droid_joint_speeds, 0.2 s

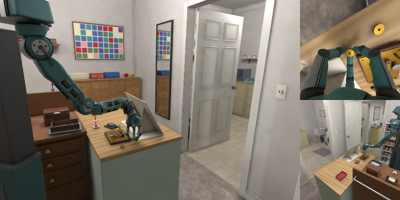R joints 28 27 64 -38 -78 -106, 464 -282 36, 0 0 -100, 14 99 0, 19, tips 0 -18 152, 15 9 152, -15 9 152. Torso joints 813. Base. Camera -525 -694 545, 93 29 -23, 30 -96 1

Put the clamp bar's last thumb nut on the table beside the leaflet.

[0.00, 0.04, -0.30, -0.03, 0.19, 0.16, 0.97, 0.000, 0.000, 0.000, 0.000, 0.000, 0.000, 0.000, 0.000, 0.000, 0.000, 0.000, 0.000, 0.00]
